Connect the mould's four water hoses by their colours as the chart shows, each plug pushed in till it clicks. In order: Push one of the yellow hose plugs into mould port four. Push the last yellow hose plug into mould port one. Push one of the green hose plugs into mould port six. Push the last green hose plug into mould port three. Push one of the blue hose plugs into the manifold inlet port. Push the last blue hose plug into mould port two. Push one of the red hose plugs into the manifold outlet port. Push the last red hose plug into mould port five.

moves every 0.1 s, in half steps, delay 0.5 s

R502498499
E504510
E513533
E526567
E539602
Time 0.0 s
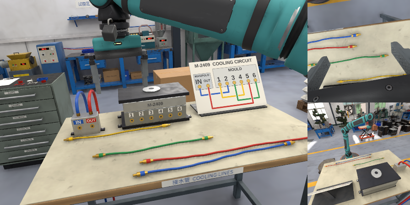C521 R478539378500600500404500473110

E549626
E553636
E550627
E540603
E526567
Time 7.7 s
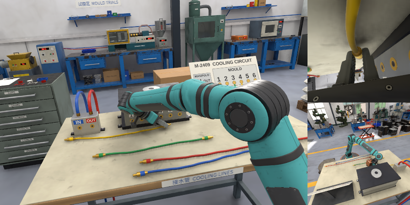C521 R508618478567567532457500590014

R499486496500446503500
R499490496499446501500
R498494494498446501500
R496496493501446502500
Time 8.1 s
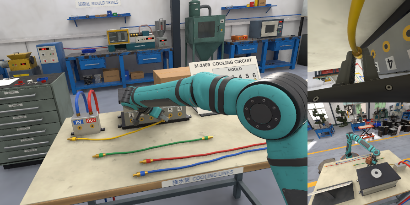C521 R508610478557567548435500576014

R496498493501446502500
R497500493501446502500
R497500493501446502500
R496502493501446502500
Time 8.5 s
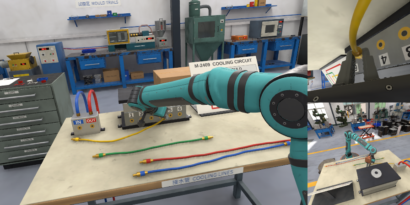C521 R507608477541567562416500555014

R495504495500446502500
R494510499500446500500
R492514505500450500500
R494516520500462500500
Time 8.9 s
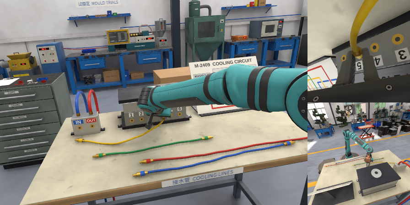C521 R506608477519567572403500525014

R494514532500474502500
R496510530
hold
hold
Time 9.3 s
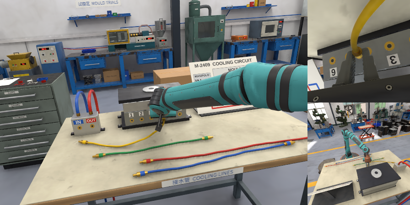C521 R505609476501567574400500501014

hold
hold
R499498504
R496498509
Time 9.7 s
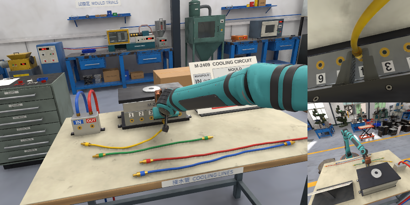C521 R504612480487567573401500483014

R495498517
R496498522
R498496524
R497496526
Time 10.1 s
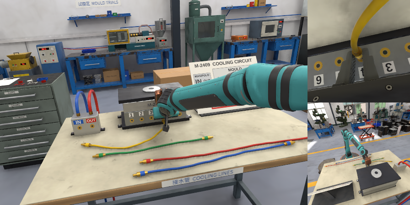C521 R504612481487567573402500482014

R495496528
R495498528
hold
hold
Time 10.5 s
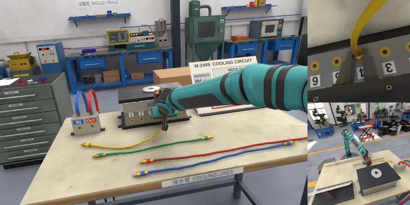C521 R503612484487567573402500483014

R500498500
R501498492
R502498490
hold
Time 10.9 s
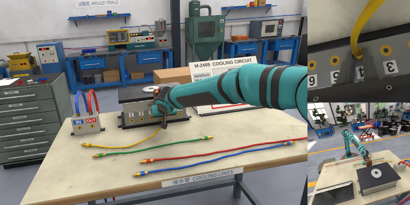C521 R503612486488568572401500483014

hold
R503496492
hold
hold
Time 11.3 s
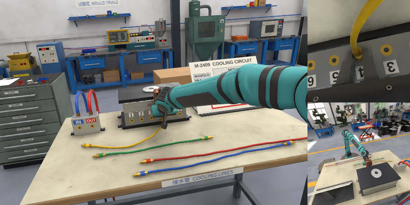C521 R503612487487567573402500483014

R503496492498500500516
hold
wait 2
R500498498500498500500
R502482486500494500500
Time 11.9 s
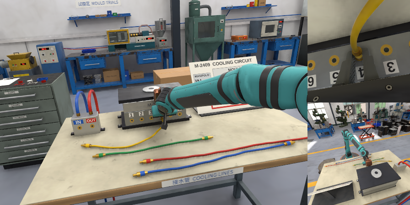C521 R503612487487566574402500483014

R499466471500488500500
R482448452500476500500
R458444436500462500500
R423456435500452502500
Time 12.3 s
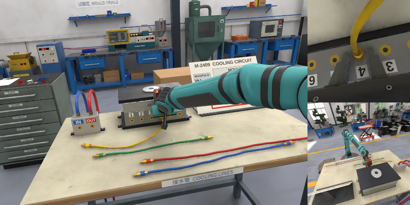C521 R503612486487567573402500482030

R395476439499448502500
R377494445499446502500
R368504446502444501500
R367506448502444501500
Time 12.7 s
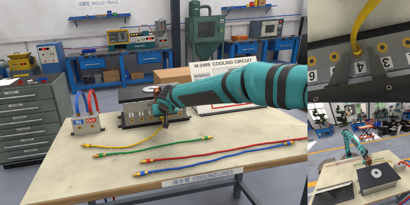C521 R502609482483567572403500477030

R365506444501444503500
R366506446499444502500
R365506446499444502500
R367506445499442501500
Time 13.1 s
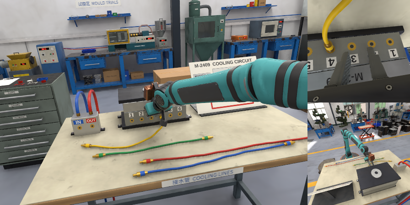C521 R488604473466567565412500453030

R369506445500442503500
R371506445500444503500
R377506448499446503500
R398504455499456503500
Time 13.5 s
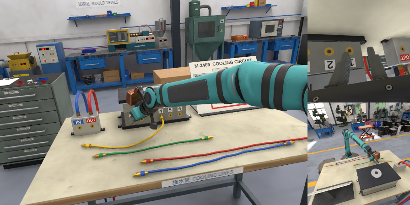C521 R465605464446567551431500427030

R423504465498466501500
R455498477499478503500
hold
R492496494
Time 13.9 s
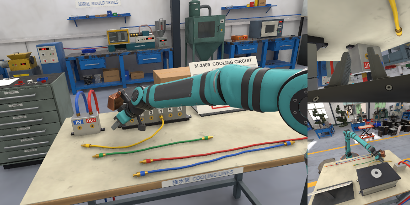C521 R448607457435567535452500412030

R499496496500498500500
hold
hold
R502498499
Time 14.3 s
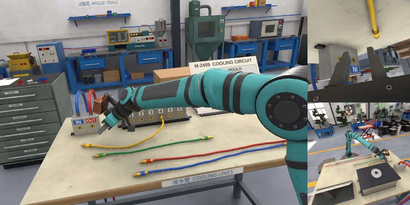C521 R433608451429567521472500404030

hold
hold
hold
hold
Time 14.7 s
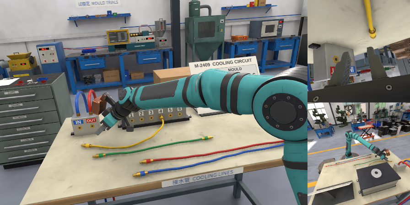C521 R432608450428567519474500404030

hold
R492504494
R478514489500496500500
R457528479500494500500
R441540473500490500500
R435548471500490500500
R440552474500490502500
R457548481
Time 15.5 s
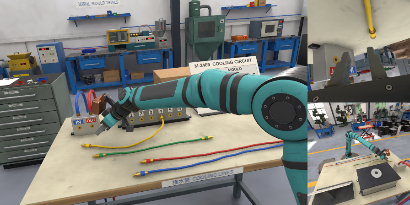C521 R431609450428567519474500403030

R475540489
R491524496
hold
hold
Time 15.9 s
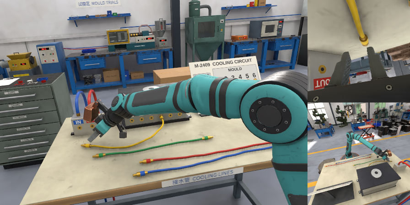C521 R423615447428567516478500402030

R502498498500500500470
hold
hold
R502496500
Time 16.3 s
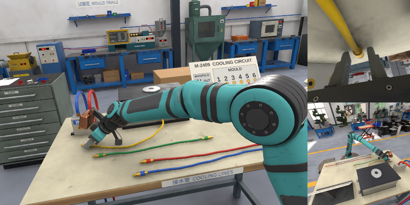C521 R418621445427567515480500402030

hold
hold
hold
hold
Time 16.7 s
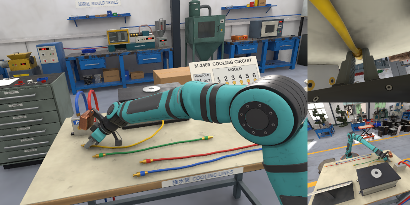C521 R418622445427567514480500402015

R502494498
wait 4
R507480503500504500500
R515460505500510500500
R529428512500520500500
R543406519500528500500
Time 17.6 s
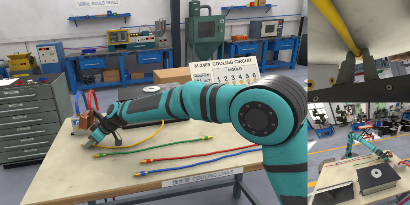C521 R418621445427567514480500402015

R558404527502538500500
R568418533502544499500
R575442534502550499500
R577462536500552500500
R579478535500552500500
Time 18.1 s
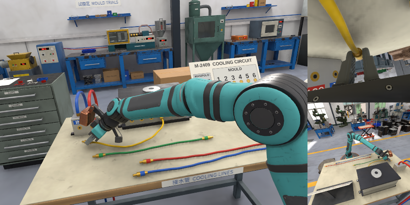C521 R421614447428567520473499404015

R580490535500552500500
R581496535502550499500
R580498534502552499500
R582500535501552499500
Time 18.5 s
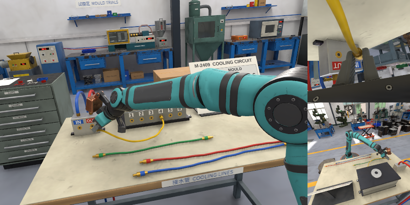C521 R432603452436567537450500413015

R582498533501552499500
R583500532501552498500
R583500532501552498500
R581504533501552498500
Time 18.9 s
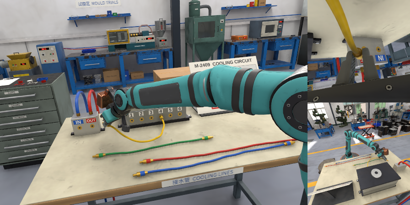C521 R444603457448567552429499430015

R579512535501550498500
R565532535502546501500
R548550536502540501500
R526552538500528500500
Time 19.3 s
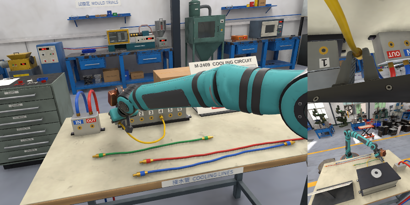C521 R454603462462567563414499449015

R510540540501518498500
R504520529
hold
hold
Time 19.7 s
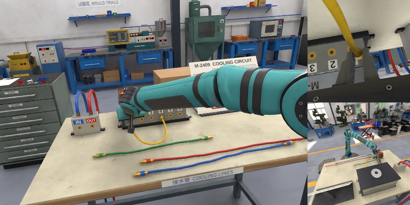C521 R465605467479567571404499472015

hold
hold
hold
R499498504
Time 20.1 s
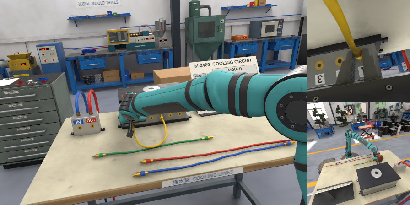C521 R467612473487567573402500482015

R498498512
R497500518
R498498522
R498498524
R497496526
R497498528
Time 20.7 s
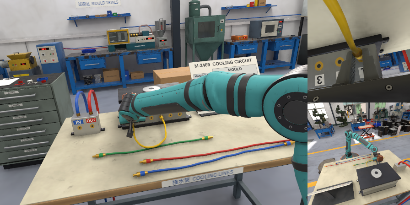C521 R467612474487567573402500483015

R497498528
R498498522
R499498518
R502498502
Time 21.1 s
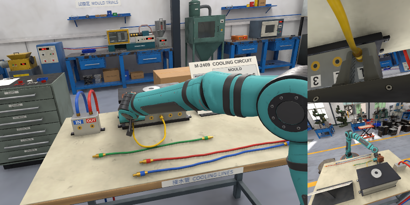C521 R466612477487567573402500483015

R503498492
R504498490
hold
hold
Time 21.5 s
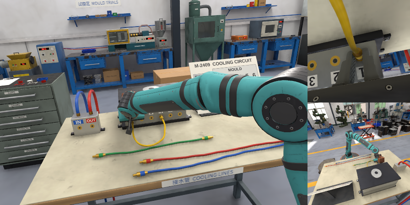C521 R466612479488568573401500483015

hold
R505496495498500500516
hold
R503496494
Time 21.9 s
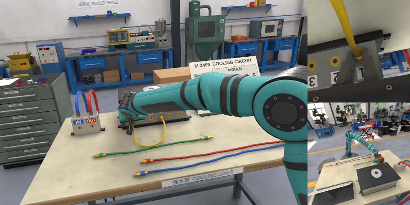C521 R466612479487566574402500482014

hold
R503490492500502500500
R507474481500508500500
R520458465500518500500
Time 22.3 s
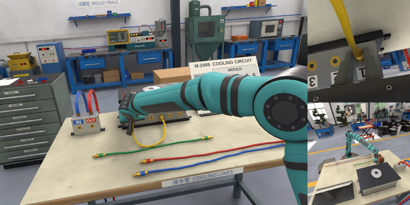C521 R466613479487566574402500482029

R539444450500530500500
R561450444500540500500
R580464446500548500500
R597480453500552500500
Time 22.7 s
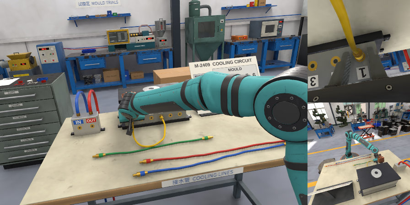C521 R466612478487567573402500483030

R604496459500554500500
R607502461500554500500
R607504461500554498500
R608506461500554498500
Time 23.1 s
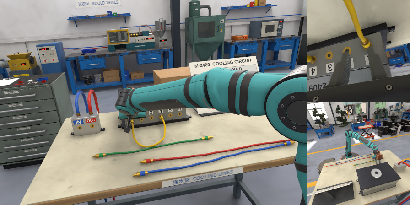C521 R472605471498567574400500498030

R609504459499554498500
R608504459500556500500
R609504459499556498500
R606506460499556498500
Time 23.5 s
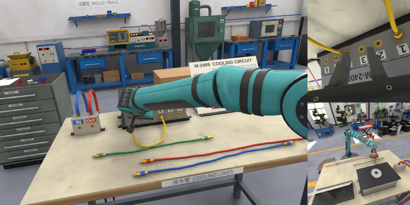C521 R487604465518567572403499525030

R607506459499554498500
R606506457499554498500
R606504457500554500500
R604504457500554500500
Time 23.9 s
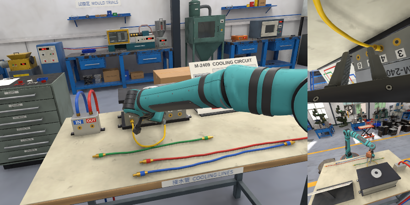C521 R503605459538567564414499552030

R600504457500552500500
R589504461498546499500
R572504470498538499500
R548502479498526499500
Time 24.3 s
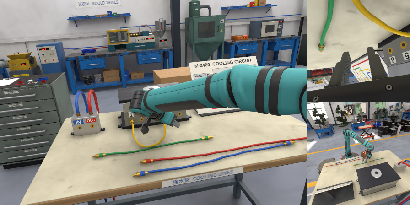C521 R519606453554567551432499574030

R529500487
hold
hold
hold
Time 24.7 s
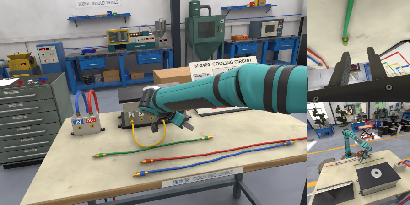C521 R534607446566567535454499589030

hold
hold
hold
R503500499
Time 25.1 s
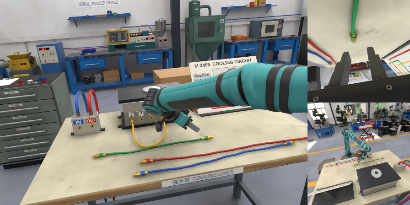C521 R538608444569567529462500592030

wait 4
R519510501
R536524506500502500503
R562546513
R574560515
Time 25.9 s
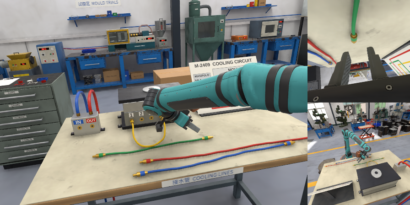C521 R538608445569567528462500592030

R566564512
R545556507
R525538502
hold
hold
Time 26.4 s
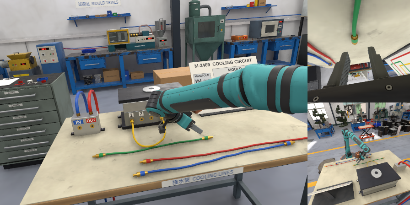C521 R542611445569567528462500593033

R503500499500498500467
hold
hold
hold
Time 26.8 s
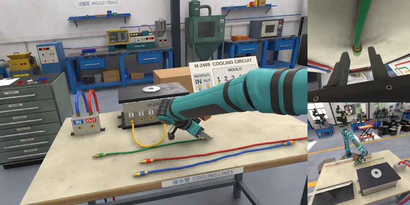C521 R551620447569567528463500593033

hold
hold
R498480504500496500500
R496460509500490500500
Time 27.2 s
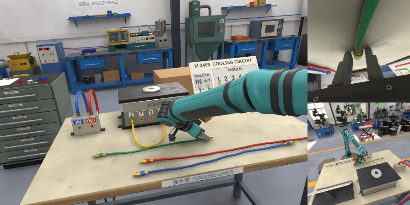C521 R551622447569567528462500593015

R490430520502478501500
R486414527502468501500
R481414535502458501500
R477430540500452500500
R475448543500450500500
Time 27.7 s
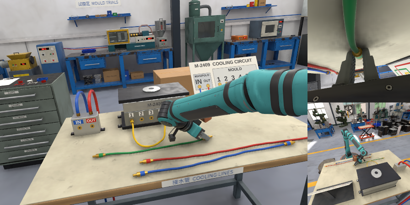C521 R551621448569567529461500592015

R475464544500448500500
R473476545502448501500
R474482544501448501500
R472488543501448501500
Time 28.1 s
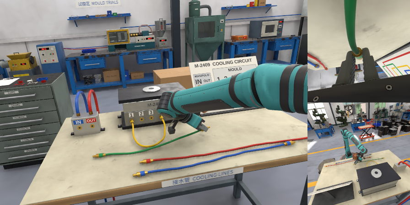C521 R549610451564567538449500586015

R474494543501448502500
R472498543501448502500
R472500542501448502500
R472500540501448502500
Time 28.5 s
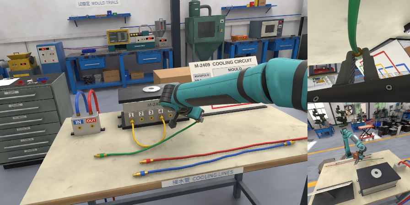C521 R545604458552567553428501570015

R472500539501448502500
R472500538501448502500
R470502538500448500500
R472506539500448500500
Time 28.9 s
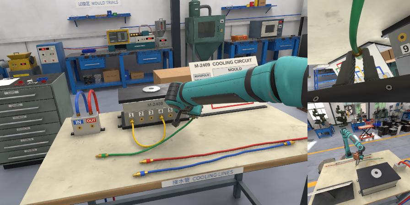C521 R540603465536567565412500548015

R472514539500450502500
R475532538502454502500
R481546538502460502500
R484548539502472502500
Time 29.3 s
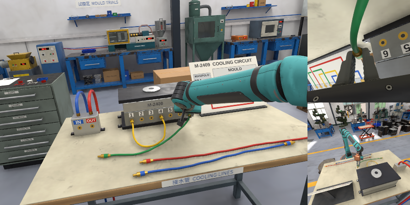C521 R535603472514567573402500519015

R490538539500482500500
R494522529
R497508516500496500500
hold
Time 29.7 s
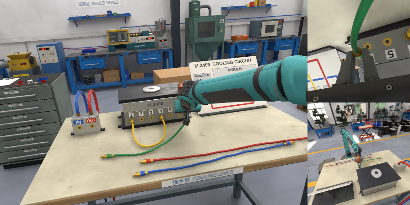C521 R531605478497567574400500496015

hold
hold
R499498506
R498498512
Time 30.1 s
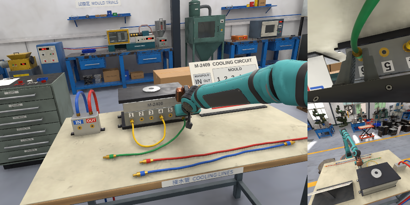C521 R529612484487567573402500483015

R497496518
R498496522
R498496524
R497498526
R495498526
